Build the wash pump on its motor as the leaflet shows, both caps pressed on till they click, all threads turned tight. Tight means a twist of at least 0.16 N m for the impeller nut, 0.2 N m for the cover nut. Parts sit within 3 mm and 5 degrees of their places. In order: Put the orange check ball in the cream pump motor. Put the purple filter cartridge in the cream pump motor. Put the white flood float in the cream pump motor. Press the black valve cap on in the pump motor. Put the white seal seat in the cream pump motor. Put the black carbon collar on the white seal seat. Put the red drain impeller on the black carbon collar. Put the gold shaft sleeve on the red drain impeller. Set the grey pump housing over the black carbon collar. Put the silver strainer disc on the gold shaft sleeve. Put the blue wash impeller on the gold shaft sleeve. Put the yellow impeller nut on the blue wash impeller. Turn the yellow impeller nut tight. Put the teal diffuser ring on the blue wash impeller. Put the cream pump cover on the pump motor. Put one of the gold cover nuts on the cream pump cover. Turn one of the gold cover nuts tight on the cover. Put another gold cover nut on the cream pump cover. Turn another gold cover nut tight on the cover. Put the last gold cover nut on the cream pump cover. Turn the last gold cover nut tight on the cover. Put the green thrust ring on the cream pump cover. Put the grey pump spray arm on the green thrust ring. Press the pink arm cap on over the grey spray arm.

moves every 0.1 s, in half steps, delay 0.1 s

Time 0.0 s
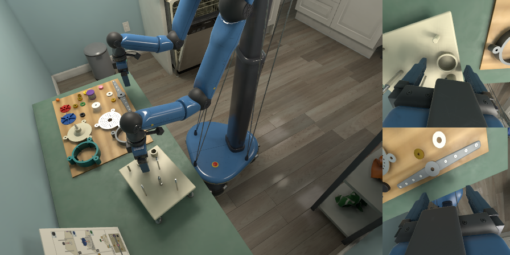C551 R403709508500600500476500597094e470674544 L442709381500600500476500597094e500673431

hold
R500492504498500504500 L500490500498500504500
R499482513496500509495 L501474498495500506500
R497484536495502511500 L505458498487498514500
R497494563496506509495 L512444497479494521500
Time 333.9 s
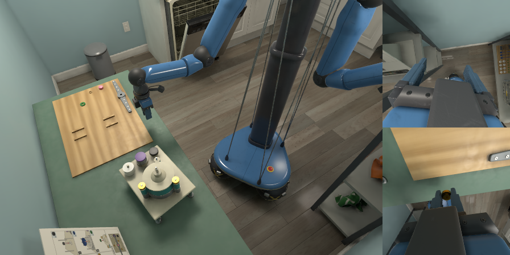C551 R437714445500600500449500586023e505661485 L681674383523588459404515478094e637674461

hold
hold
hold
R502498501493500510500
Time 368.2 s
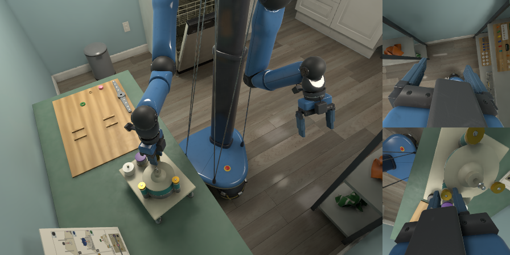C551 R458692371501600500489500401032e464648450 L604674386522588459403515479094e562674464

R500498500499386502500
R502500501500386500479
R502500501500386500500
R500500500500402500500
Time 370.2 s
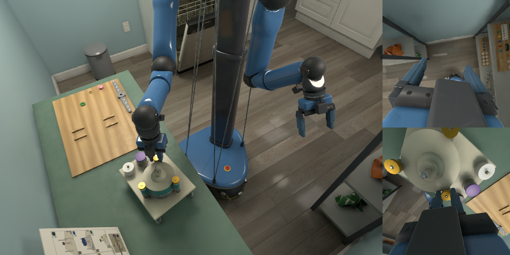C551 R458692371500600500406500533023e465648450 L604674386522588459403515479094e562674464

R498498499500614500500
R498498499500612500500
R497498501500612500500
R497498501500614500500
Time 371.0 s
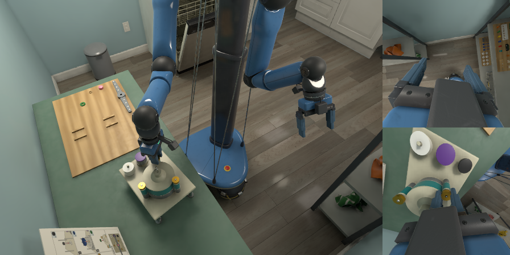C551 R458692371500600500548500588023e465648450 L604675385522588459403515479094e562674464

R497498501500614500509
R497498501500606500500
R497498501500566500500
hold
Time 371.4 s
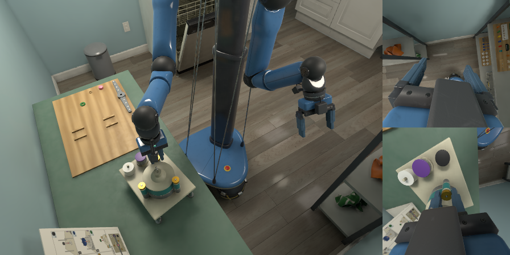C551 R458692371500600500597500525032e465648450 L604674386522588459403515479094e561674464

hold
R502500501500500500500
hold
hold
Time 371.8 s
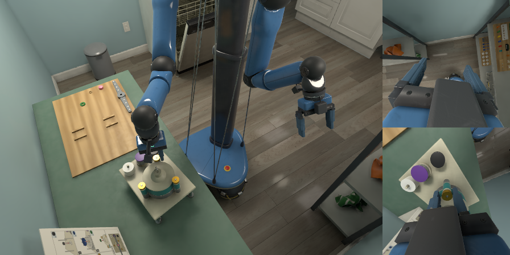C551 R458692371500600500597500523032e465648450 L604674386522588459403515479094e561674464

hold
R499498502500452500500
R500498500500404500500
R500500500500388500500
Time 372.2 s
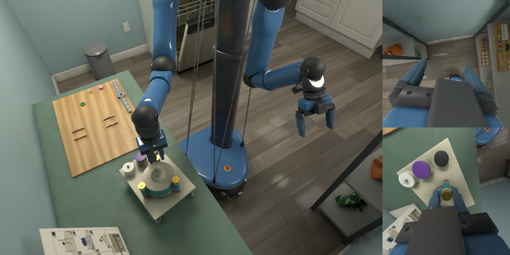C551 R458692371500600500583500556032e465648450 L604674386522588459403515479094e561674464

R500500500500386500500
R500500500500386500500
R500498500500386500500
R500498500500386500500
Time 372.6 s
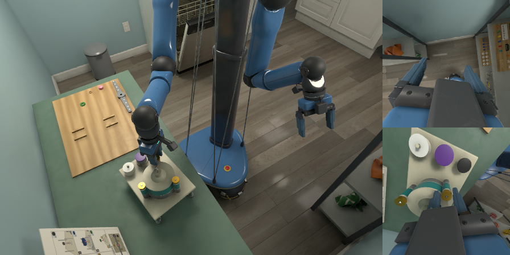C551 R458692371500600500511500599032e465648450 L604674386522588459403515479094e562674464

R500500500500388500500
R500500500500388500500
R499500502500386500500
R499500502500386500500
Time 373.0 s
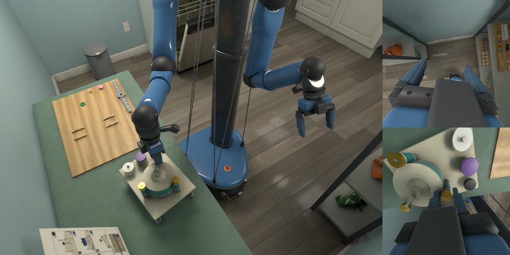C551 R458692371500600500424500565032e465648450 L604674386522588459403515479094e562674464

R500500500500386500500
R500498500500386500500
R500498500500386500500
R500500500500388500500
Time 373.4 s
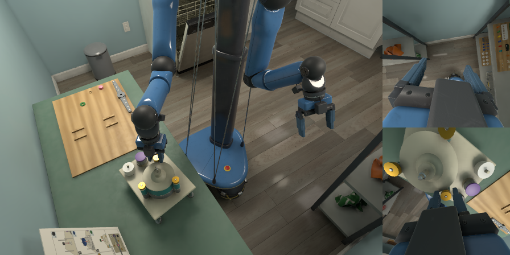C551 R458692371500600500401500483032e465648450 L604674386522588459403515479094e562674464

R500500500500388500500
R500498500500386500500
R500498500500386500500
R500500500500386500500
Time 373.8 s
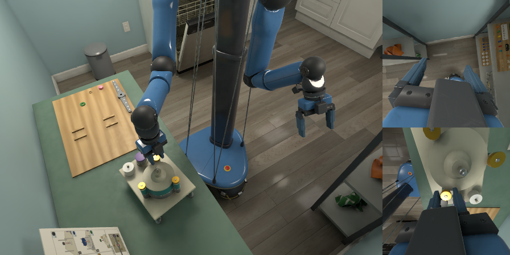C551 R458692371501600500440500420032e464648449 L604674386522588459403515479094e561674464

R499500502499386502500
R499500502499386502500
R502500501500386500500
R502498501500388500500
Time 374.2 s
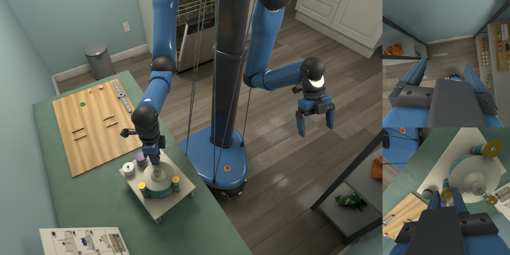C551 R458692371500600500522500403032e465648450 L604674386522588459403515479094e561674464

R500498500500388500479
R500500500500386500500
R500500500500402500500
R499500502500482500500
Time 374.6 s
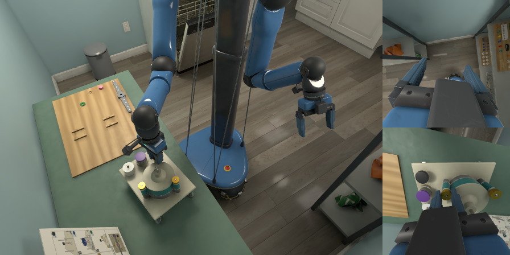C551 R458692371500600500586500450025e465648449 L604674386522588459403515479094e562674464

R499500502500568500500
R499500502500606500500
R499500502500614500500
R499500502500614500500
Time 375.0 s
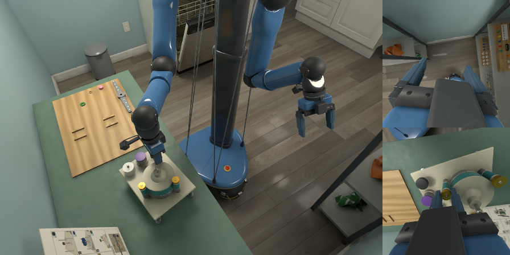C551 R458692371500600500526500404025e465648450 L604674386522588459403515479094e562674464

R499500502500614500500
R499500502500614500500
R500500500500614500500
R500500500500614500500
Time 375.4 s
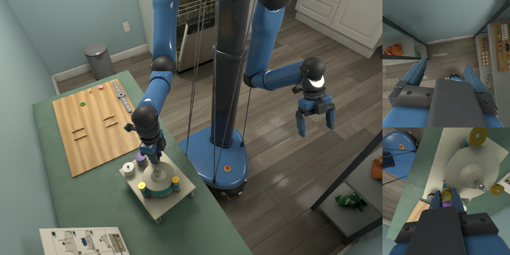C551 R458692371500600500453500412025e465648450 L604674386522588459403515479094e561674464

R500500500500614500500
R498500499500614500500
R498500499500612500500
R498500499500612500500
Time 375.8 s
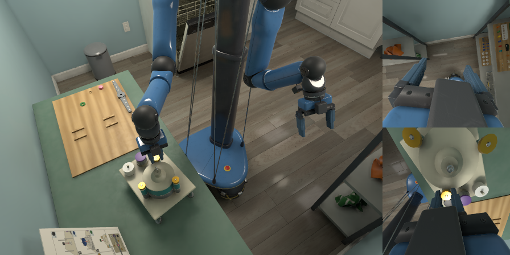C551 R458692371500600500402500479025e465648450 L604674386522588459403515479094e562674464

R498500499500614500500
R498500499500614500500
R498498499500614500500
R498498499500614500500
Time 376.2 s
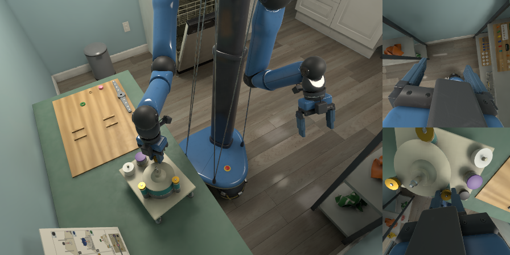C551 R458692371500600500421500561025e465648450 L604674386522588459403515479094e562674464

R498498499500614500500
R496498498500614500500
R496498500500614500500
R496498500500614500500
